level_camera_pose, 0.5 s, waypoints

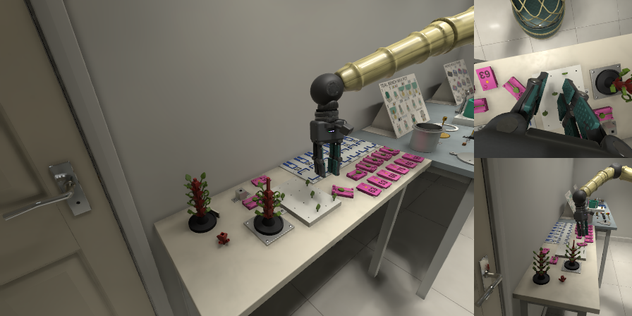R 248 359 589, 3 97 -23, -99 0 -12, 30. Camera 506, -3 46 89, 100 7 0
R562590397503597477401500488030

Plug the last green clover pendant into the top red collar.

R573604397520594472418500443030
